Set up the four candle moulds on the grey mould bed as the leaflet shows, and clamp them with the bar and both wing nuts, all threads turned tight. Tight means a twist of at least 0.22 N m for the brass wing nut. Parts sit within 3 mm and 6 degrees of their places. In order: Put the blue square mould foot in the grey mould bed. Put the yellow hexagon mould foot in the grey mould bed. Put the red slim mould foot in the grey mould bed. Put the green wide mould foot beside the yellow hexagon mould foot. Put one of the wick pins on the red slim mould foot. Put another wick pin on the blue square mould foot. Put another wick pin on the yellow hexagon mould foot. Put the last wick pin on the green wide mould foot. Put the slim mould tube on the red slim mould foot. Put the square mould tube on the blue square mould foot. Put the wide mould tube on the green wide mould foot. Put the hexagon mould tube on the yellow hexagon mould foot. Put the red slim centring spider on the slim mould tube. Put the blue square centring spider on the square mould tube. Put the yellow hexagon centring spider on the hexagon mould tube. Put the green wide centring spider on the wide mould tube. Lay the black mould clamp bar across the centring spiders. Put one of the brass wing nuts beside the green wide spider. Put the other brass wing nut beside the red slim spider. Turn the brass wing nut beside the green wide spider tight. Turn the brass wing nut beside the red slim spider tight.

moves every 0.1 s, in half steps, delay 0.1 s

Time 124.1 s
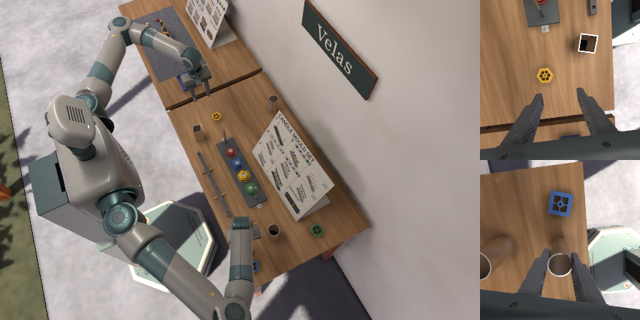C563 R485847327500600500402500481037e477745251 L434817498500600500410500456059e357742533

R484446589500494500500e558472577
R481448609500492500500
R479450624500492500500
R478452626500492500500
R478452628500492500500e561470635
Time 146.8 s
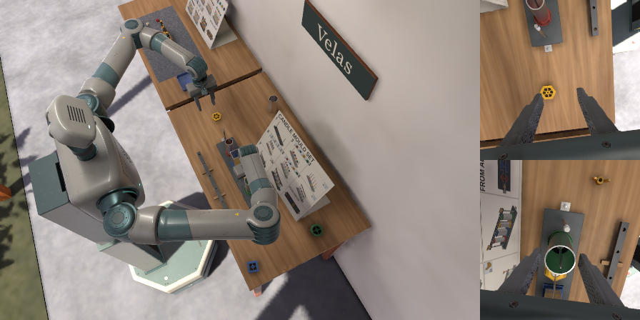C563 R492835395500600500410500457067e502737316 L441817485500600500410500456060e369744531

R498376499
R496370498
R496370498
R496380498e487428490
R498394499
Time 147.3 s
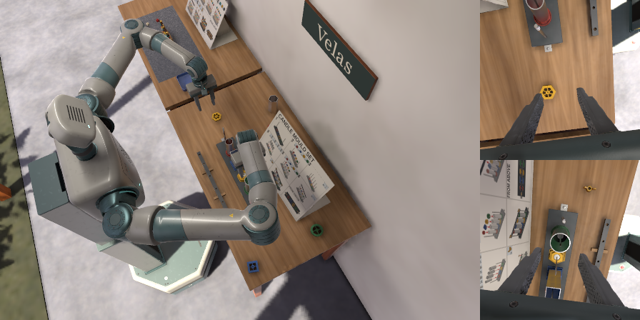C563 R491807395500600500410500456067e500721312 L440817485500600500410500456060e369744531

R498420499
R498444499
R499470497
hold
hold
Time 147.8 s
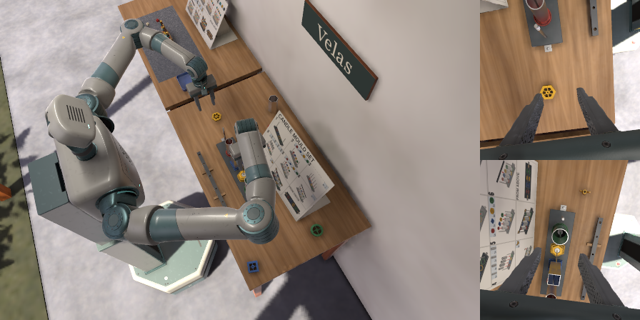C563 R491795395500600500410500456067e499714311 L440817485500600500410500456060e369744531

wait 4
R497504497
hold
hold
hold
B501501500
B507505500
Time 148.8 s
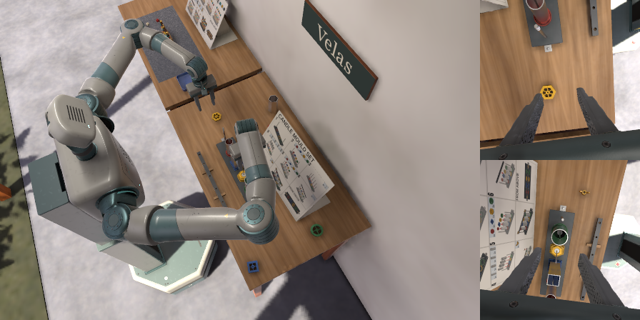C563 R491796395500600500410500456067e498714311 L440817485500600500410500456060e369744531

B518512500
B530519500
B538525500
B542528501
B539526501
